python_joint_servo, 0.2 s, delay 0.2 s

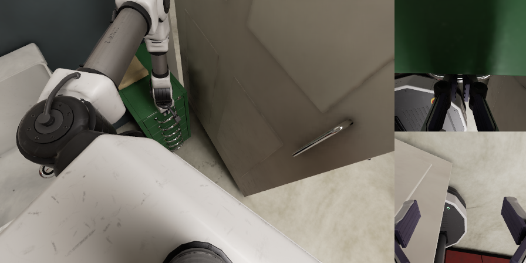R joints 114 0 94 0 -19 0, 563 -248 763, 0 0 -100, 0 -100 0, 96. L joints 90 26 107 17 25 30, 368 423 590, 5 16 -99, 95 -30 0, 6. Torso joints 634. Camera 102 35 1421, 30 23 -93, 60 -80 0
right.servo_j([1.982, 0.000, 1.643, -0.003, -0.337, 0.003])
right.gripper.move(0.096)
left.servo_j([1.569, 0.453, 1.861, 0.302, 0.432, 0.528])
left.gripper.move(0.006)
torso.move(0.634)

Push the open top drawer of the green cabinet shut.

left.servo_j([1.626, 0.367, 1.994, 0.368, 0.535, 0.572])
left.gripper.move(0.039)
